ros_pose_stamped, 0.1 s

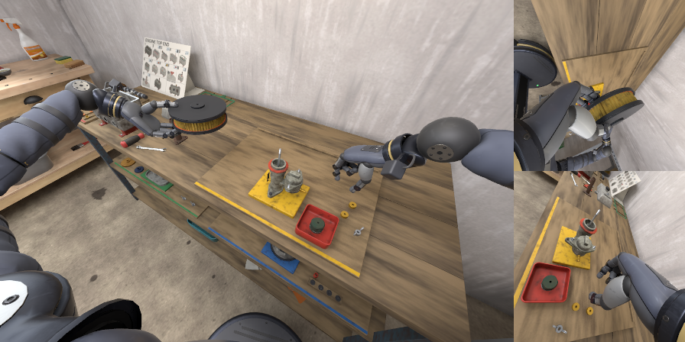R 501 -131 159, 0 0 -100, 66 75 0, 19, tips 15 23 125, 15 71 125, 7 43 74, -10 41 66, -21 39 60. L 565 366 256, 33 -93 16, -6 15 99, 42, tips 15 -19 124, 21 -76 125, 4 -76 125, -13 -75 122, -28 -72 110. Base. Camera 129 20 540, 67 17 -72, 24 -97 0
right_pose: {position: {x: 0.5014, y: -0.1315, z: 0.1586}, orientation: {x: 0.350, y: 0.937, z: 0.000, w: 0.000}}
right_gripper: {position: 0.0194}
right_thumb: {thumb_x: 0.0153, thumb_y: 0.0226, thumb_z: 0.1246}
right_index: {index_x: 0.0152, index_y: 0.0708, index_z: 0.1253}
right_middle: {middle_x: 0.0065, middle_y: 0.0433, middle_z: 0.0741}
right_ring: {ring_x: -0.0097, ring_y: 0.0405, ring_z: 0.0660}
right_little: {little_x: -0.0214, little_y: 0.0386, little_z: 0.0596}
left_pose: {position: {x: 0.5650, y: 0.3655, z: 0.2556}, orientation: {x: 0.639, y: 0.110, z: 0.131, w: 0.750}}
left_gripper: {position: 0.0418}
left_thumb: {thumb_x: 0.0150, thumb_y: -0.0192, thumb_z: 0.1242}
left_index: {index_x: 0.0208, index_y: -0.0761, index_z: 0.1253}
left_middle: {middle_x: 0.0043, middle_y: -0.0759, middle_z: 0.1253}
left_ring: {ring_x: -0.0127, ring_y: -0.0748, ring_z: 0.1217}
left_little: {little_x: -0.0280, little_y: -0.0718, little_z: 0.1095}
base: {forward: 0.0000, left: 0.0000, turn_left: 0.000}

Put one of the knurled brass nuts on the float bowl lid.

right_pose: {position: {x: 0.4973, y: -0.1542, z: 0.1524}, orientation: {x: 0.234, y: 0.972, z: -0.001, w: 0.000}}
right_gripper: {position: 0.0197}
right_thumb: {thumb_x: 0.0152, thumb_y: 0.0224, thumb_z: 0.1245}
right_index: {index_x: 0.0150, index_y: 0.0713, index_z: 0.1253}
right_middle: {middle_x: 0.0065, middle_y: 0.0434, middle_z: 0.0743}
right_ring: {ring_x: -0.0097, ring_y: 0.0405, ring_z: 0.0655}
right_little: {little_x: -0.0212, little_y: 0.0386, little_z: 0.0597}
left_pose: {position: {x: 0.5648, y: 0.3654, z: 0.2567}, orientation: {x: 0.636, y: 0.109, z: 0.132, w: 0.753}}
left_gripper: {position: 0.0271}
left_thumb: {thumb_x: 0.0131, thumb_y: -0.0402, thumb_z: 0.1192}
left_index: {index_x: 0.0208, index_y: -0.0637, index_z: 0.1237}
left_middle: {middle_x: 0.0050, middle_y: -0.0670, middle_z: 0.1233}
left_ring: {ring_x: -0.0128, ring_y: -0.0712, ring_z: 0.1209}
left_little: {little_x: -0.0273, little_y: -0.0713, little_z: 0.1093}
